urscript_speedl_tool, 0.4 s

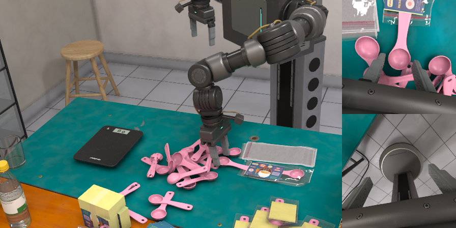R 54 719 1786, 0 100 0, -50 0 86, 110. L 73 935 1310, 14 98 -10, -56 0 -83, 53. Camera 962, -5 50 86, 100 9 0

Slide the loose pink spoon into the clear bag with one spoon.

speedl(in_tool([0.000, 0.000, 0.000, 0.00, 0.00, 0.00]), a=5) # right
rq_move(0) # right
speedl(in_tool([-0.001, 0.001, 0.012, 0.00, 0.00, 0.00]), a=5) # left
rq_move(133) # left
